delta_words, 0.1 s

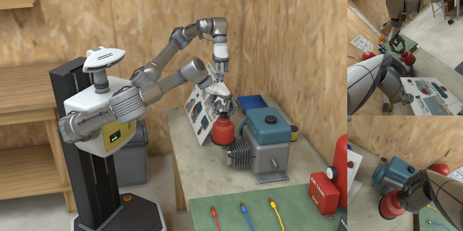R 157 767 1337, 0 100 0, 100 0 -9, 26, tips 17 38 132, 26 77 136, 7 82 135, -11 43 64. L 171 714 1589, 0 100 0, -5 0 100, 65, tips 12 -10 134, 26 -91 135, 7 -92 135, -11 -44 72. Base. Camera 1045, -3 50 87, 100 5 0

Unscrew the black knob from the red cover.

R right 1 down 1 away 19 tipaway 0 close 3t498497501i499496499m500494499r500501497 L left 1 open 1t500501500i500500500m500499500r501500500 B500500500
